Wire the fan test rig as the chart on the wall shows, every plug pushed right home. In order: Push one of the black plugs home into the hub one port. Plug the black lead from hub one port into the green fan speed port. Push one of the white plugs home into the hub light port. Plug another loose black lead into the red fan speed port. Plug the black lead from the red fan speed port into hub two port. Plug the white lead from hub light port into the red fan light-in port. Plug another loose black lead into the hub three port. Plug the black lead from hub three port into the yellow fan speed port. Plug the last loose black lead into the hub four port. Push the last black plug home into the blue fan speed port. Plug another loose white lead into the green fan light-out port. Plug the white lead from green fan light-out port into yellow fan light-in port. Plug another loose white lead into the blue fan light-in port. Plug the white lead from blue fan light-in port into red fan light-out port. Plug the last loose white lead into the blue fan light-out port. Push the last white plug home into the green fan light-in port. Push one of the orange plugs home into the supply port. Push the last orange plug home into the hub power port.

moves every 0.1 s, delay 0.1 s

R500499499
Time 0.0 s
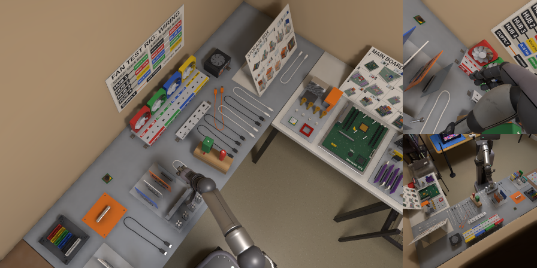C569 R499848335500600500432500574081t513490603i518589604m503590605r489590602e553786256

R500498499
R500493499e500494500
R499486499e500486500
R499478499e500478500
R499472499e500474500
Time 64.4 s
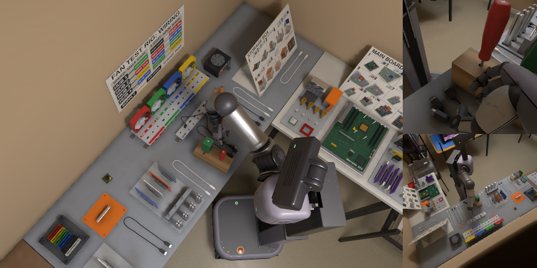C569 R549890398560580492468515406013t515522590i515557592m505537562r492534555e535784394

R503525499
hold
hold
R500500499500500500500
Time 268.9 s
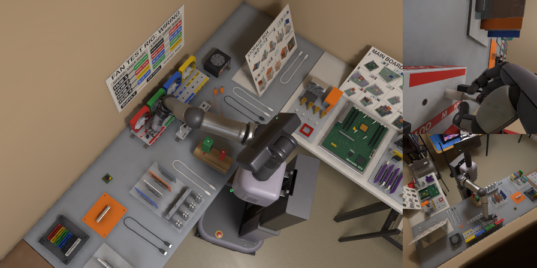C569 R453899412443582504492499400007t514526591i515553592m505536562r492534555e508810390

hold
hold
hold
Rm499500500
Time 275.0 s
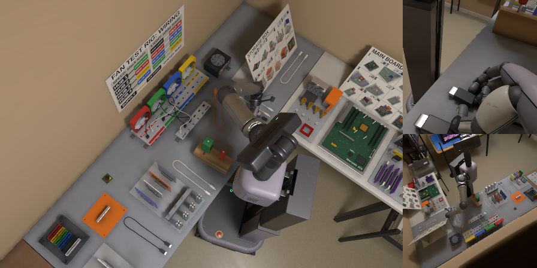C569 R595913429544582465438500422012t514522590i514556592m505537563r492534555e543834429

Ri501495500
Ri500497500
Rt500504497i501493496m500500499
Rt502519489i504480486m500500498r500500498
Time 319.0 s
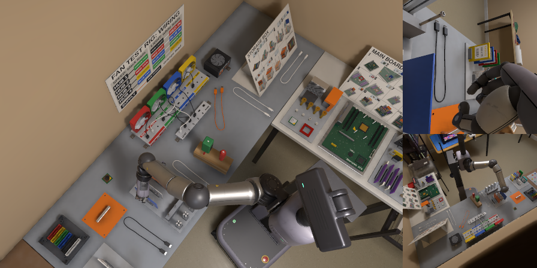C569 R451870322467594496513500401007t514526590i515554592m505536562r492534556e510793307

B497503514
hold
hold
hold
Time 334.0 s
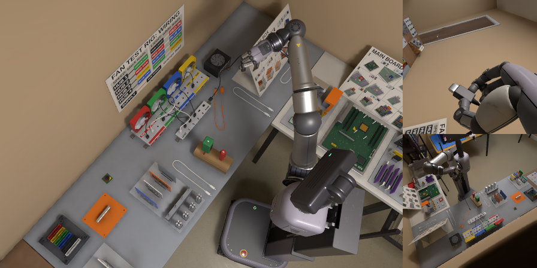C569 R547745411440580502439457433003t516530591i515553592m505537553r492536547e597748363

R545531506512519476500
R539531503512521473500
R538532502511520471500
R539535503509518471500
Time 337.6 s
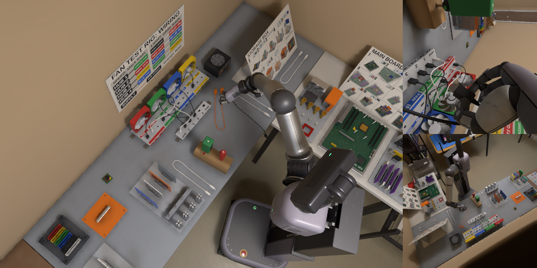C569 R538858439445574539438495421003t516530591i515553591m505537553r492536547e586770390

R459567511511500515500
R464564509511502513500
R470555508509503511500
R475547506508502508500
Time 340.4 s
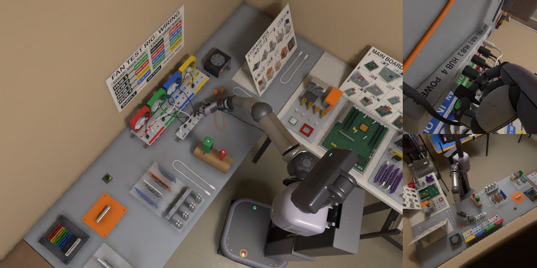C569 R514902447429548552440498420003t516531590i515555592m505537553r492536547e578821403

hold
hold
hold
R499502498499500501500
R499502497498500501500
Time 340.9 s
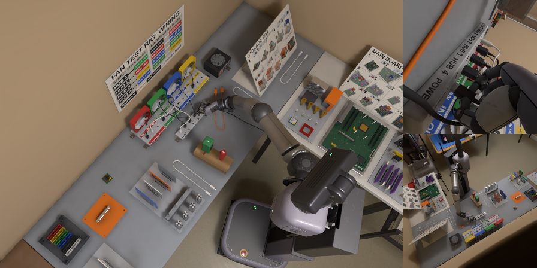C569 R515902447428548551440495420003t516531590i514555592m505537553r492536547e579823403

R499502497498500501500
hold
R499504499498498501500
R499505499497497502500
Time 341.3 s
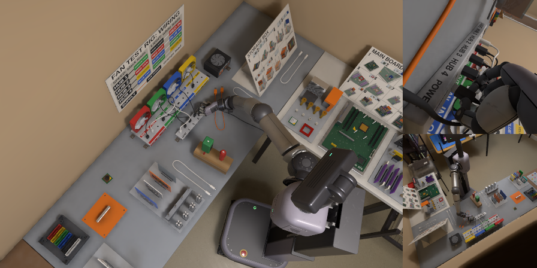C569 R514903447428548550440493420003t515531590i514555592m505537553r492536547e579824403

R499507499497503502500
R499507498497510502500
R500507499498504501500t505527474i509466470
R500506499498494501500
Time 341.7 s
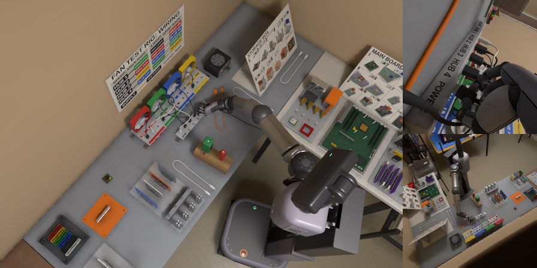C569 R514903447427547550439488422002t514532589i514556592m505537553r492536547e579826403

R500506500499492500500t507526477
R500506499499497500500
hold
R501505498500502499500
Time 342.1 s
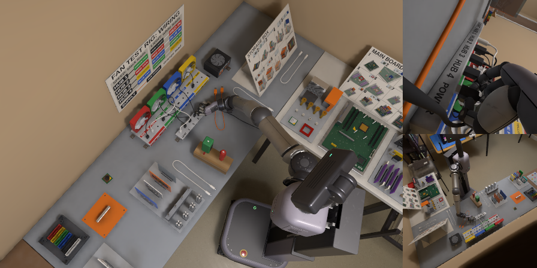C569 R514904447425547546442486420001t512534588i514557592m505537553r492536547e580830402

hold
hold
hold
hold
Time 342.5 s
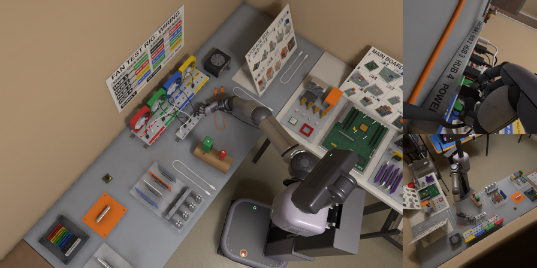C569 R514904447425547547441486421000t512534588i514557592m505537553r492536547e580829402

R501505499500496499500
R501505499500492499500
R501505499501490499500
R502506498501491499500
R502506498500499499500
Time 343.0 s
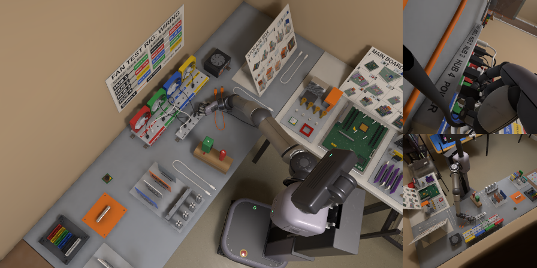C569 R514904447423547543446486417000t512534587i514557592m505537553r492536547e580833401

R502506498500508499500t508524479
R502505497500514499500
R502505497500516499500e500476507
R502505497500513499500e502483506
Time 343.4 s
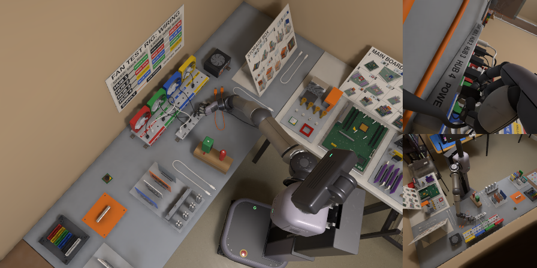C569 R514904447424546546442485420000t511534587i514557592m505537553r492536547e580831402

R501505498500509498500e502490504
R500505499501499498500
R500505499501491498500
R500505499501490498500
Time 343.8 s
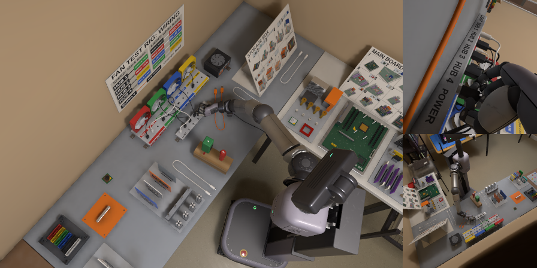C569 R514904447430547554434485426000t511534588i514557592m505537553r492536547e581826403

hold
R501505499500497499500
hold
hold
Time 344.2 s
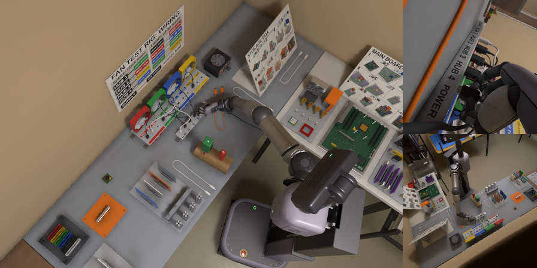C569 R514904447426547548440486421000t511535588i514557592m505537553r492536547e580829402

hold
R501505498
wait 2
R501502499t508522481i508466474m500500501r500500501
R500500499t506511493i505475487m500500504r500499504
R500499499t504495502i501492498m500500505r500498506
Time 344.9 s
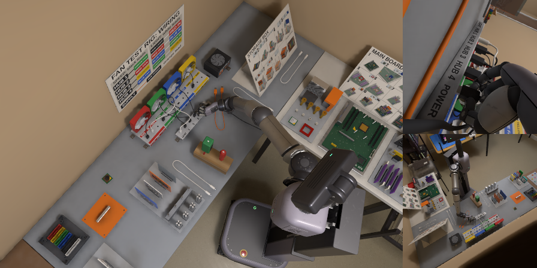C569 R514904447425547547441486421000t511534588i514557592m505537553r492536547e580830402

R500499499500500498500t503489504i500499500m500498507r500499505
R500497499498500493500t503490503i500502499m500499506r500499505
R499493498496499487500t502491501
R498489497494499483500t500497499m500501502
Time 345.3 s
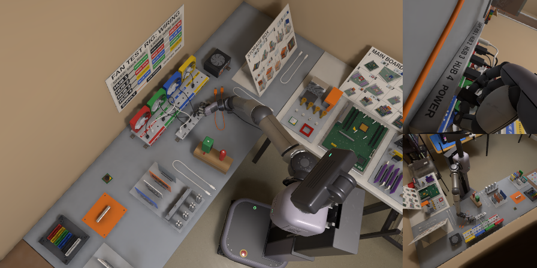C569 R514904447427549547441487421008t514525591i514555592m505536560r492534553e580828403

R498488497494499481500
R499490497494499481500t499502499
R499491498494499480500
R499491499494499480500t500501500
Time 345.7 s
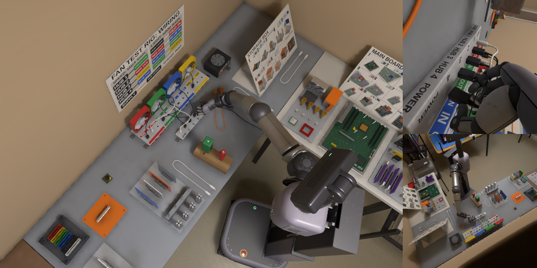C569 R514902446438566541440493421012t515522590i514557591m505536562r492534555e576819402

R498492498494499481500
R498494498496499487500
R500497498498500493500
hold
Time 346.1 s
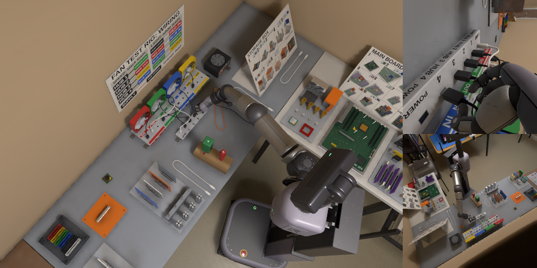C569 R514900446451580536440499420011t515523590i514557591m505537562r492534555e571817399

hold
hold
R500499499
hold
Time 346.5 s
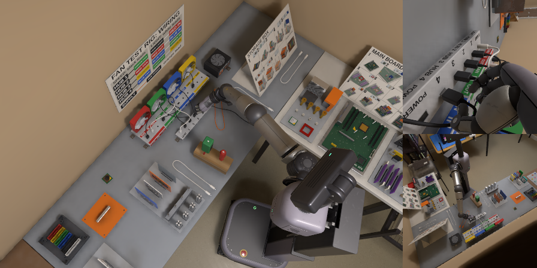C569 R513900446454582535440500420011t515523590i514557591m505537562r492534555e571816399

hold
R500499500
R500499501t500504500i500496500
Ri500495500
Rt500504500
Ri501495500
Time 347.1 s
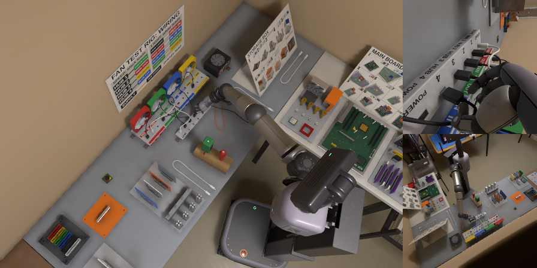C569 R513900446454582535440500420008t515525590i515554592m505537562r492534555e571817399

R501499499i501495500
Rt500502500i501495500
Rt500502500i500497500
Rt500503500i499500500
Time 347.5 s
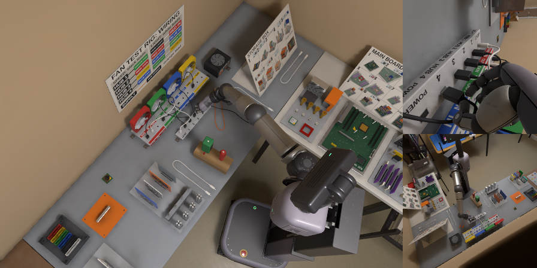C569 R513900446454582535440500420002t515528590i516548592m505537562r492534555e571817399

Rt500502499i500497499
Rt500505497i501493496m500500498r500500498
Rt501507496i502490495m500500497
R501502499499500500500r500500497
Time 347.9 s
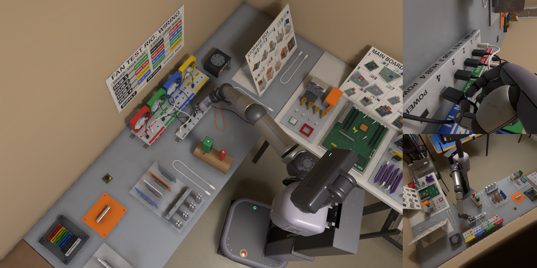C569 R513900446454582535440500420001t514529590i515548592m505537562r492534555e571817399

R501504498498500501500m500500497
R502507498498500501500t501508496r500500498
R503510499498500501500m500500497r500500498
R502511499498500501500r500500498
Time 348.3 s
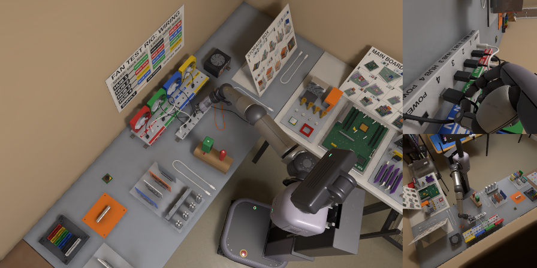C569 R513900446453582533440498420000t514529590i515548592m505537558r492534552e572819399

R502513499498500501500
R502515499497500501500t503507498m500500498r500500498
R502516500497500501500
hold
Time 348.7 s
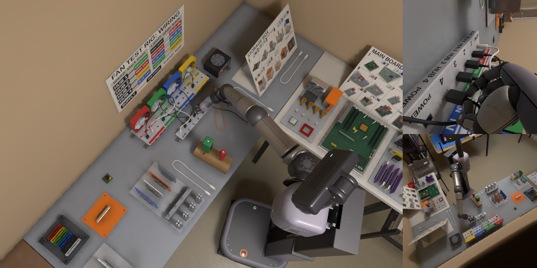C569 R514902446451581531440494420001t511529588i515549592m505537556r492534550e573823399

R502513500m500501498r500501499
hold
hold
Rt505506500r500501499
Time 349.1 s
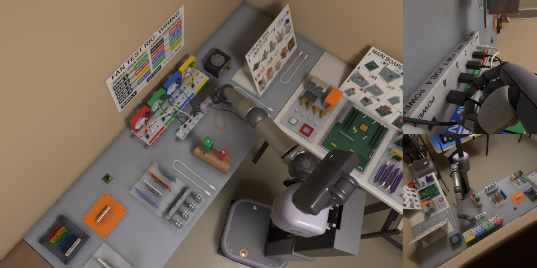C569 R514903446450581530440492420001t510530587i515549593m505538553r492535548e574825399

hold
R501508500502500498500t505505501i502490495
R500503501505500495500t505501502i501495497m500499504r500499503
R500497501506500495500t504497503i499502498m500500505r500498506
R499491501t504495504i499504499m500498507r500498506
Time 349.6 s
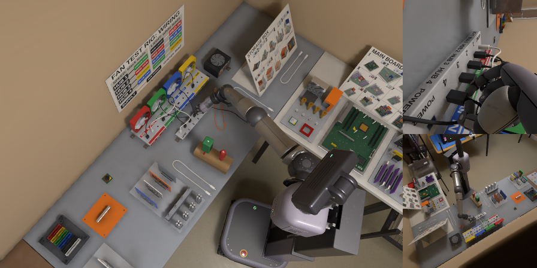C569 R514903446452582532440496420001t511530587i516550593m505537555r492535549e573824399

R500489501502500498500t503494504m500500506r500499505
Rt502495503r500500503
Rm500500502
Rm500500501
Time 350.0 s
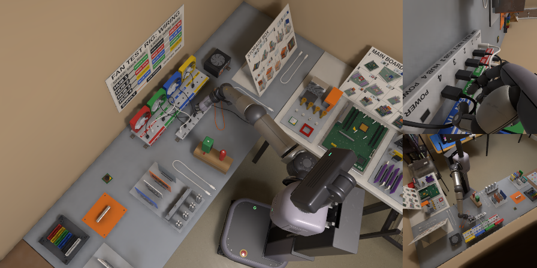C569 R514900446454582534440500420007t515525591i515554592m505537562r492533555e571818399

Rt500499500
hold
R501497499
R506489496t499500500
R512479492499500498500
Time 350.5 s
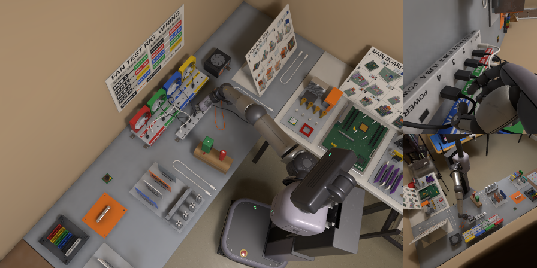C569 R513900446454582534440500420008t515524591i515554592m505536562r492534555e571818399

R522467488495499493500t500501500e503454499
R532459486491499487500t500501499
R546462486487498481500
R559470485485498478500
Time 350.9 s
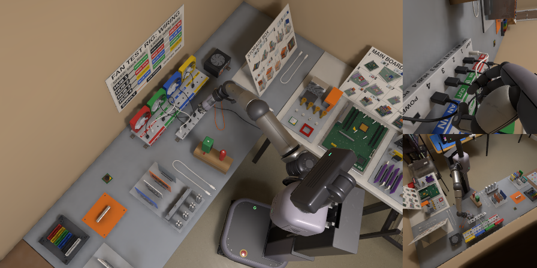C569 R519891443459586530440500420008t515525591i515554592m505536562r492534555e571805398

R570482485486498478500
R575491484487498479500
R577496484488498481500e509485502
R577498484488499482500e509489503
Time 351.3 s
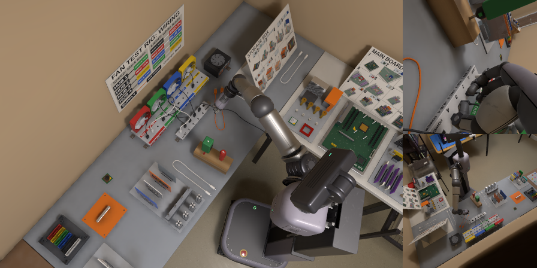C569 R541884437480597515442500418007t515525590i515554592m505536562r492534555e573794396

R577499484489499482500e509493504
R576501483489499482500e507499505
R573509484488498481500e505510507
R568520485488498481500e504522511
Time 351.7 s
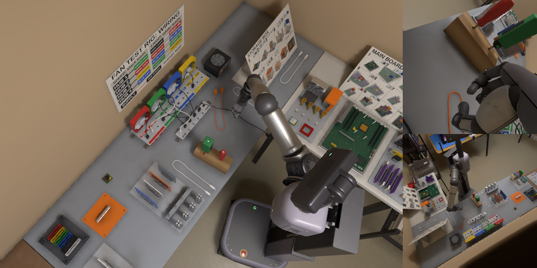C569 R563884432497600503443500418007t515525590i515554592m505536562r492534555e576790397

R555534488489498482500
R539543492491498485500
R524543494494499489500
R513536496496499492500
